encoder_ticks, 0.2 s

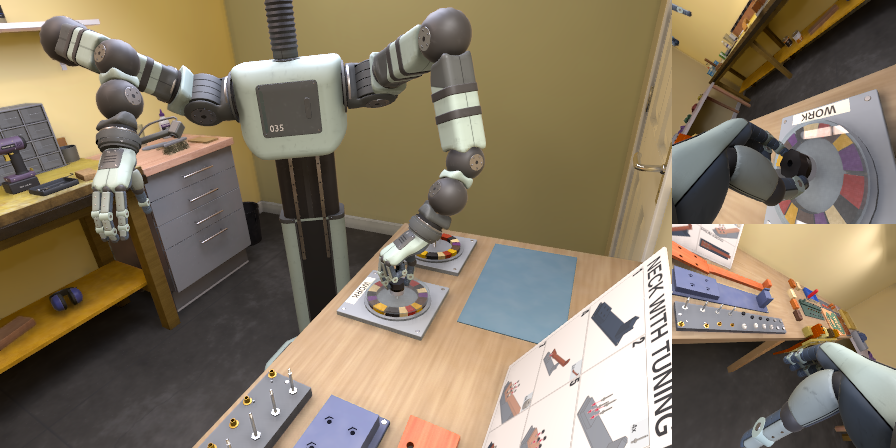R joints 140 46 49 115 57 5 -25, 519 -233 272, 0 0 -100, 100 0 0, 81, tips 13 -10 103, 18 89 104, 3 90 105, -11 90 102. L joints 117 19 -9 104 -38 -15 -91, 439 203 52, 1 -1 -100, -19 98 -1, 15, tips 13 -20 104, 12 -58 105, 5 -38 52, -9 -36 47. Torso joints 824. Base. Camera 1124 117 526, -90 -3 -43, 1 100 -9
3640,2566,2600,3360,2696,2106,1765,81,13,-10,103,18,89,104,3,90,105,-11,90,102,3383,2268,1943,3227,1613,1874,1010,15,13,-20,104,12,-58,105,5,-38,52,-9,-36,47,824,0,0,2048

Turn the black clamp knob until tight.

3641,2566,2600,3362,2697,2107,1766,81,13,-10,103,18,89,104,3,90,105,-11,90,102,3365,2247,1938,3173,1588,1779,954,0,13,-33,101,14,-44,102,5,-38,52,-9,-36,46,824,0,0,2048
